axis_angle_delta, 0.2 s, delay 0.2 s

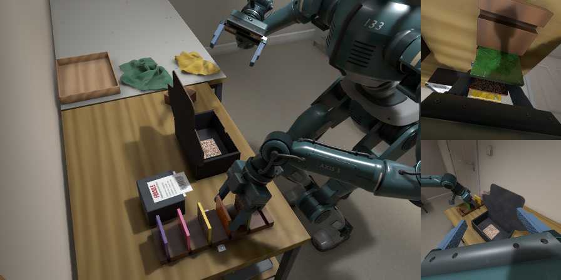R 438 -88 278, 70 63 -35, 71 -65 27, 110. L 598 248 59, 51 0 -86, 2 100 1, 74. Base. Camera 819 633 725, -29 -66 -70, -92 38 3

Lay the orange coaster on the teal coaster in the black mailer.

right position: 0.0 0.0 0.0
left position: -0.1 -0.3 3.7; rotation: -0.02 1.00 0.01 2.1; gripper: 6.8
